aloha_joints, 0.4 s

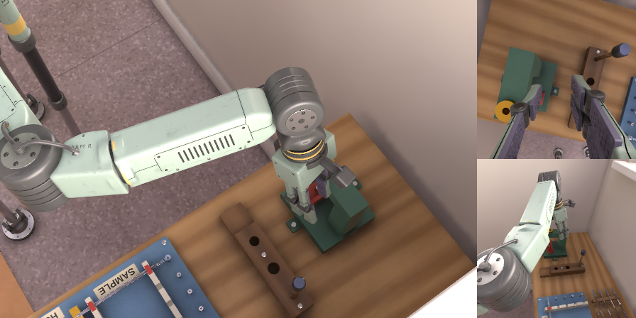R joints 21 107 -84 76 -91 92 57, 855 171 190, 30 -5 -95, -4 -100 4, 38. Torso joints 577. Camera 981 -176 1218, -24 29 -93, 77 64 0
[0.375, 1.869, -1.467, 1.320, -1.581, 1.607, 0.990, 0.31, 0.577]

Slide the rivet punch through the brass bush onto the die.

[0.557, 1.889, -1.504, 1.563, -1.780, 1.463, 1.219, 0.32, 0.577]
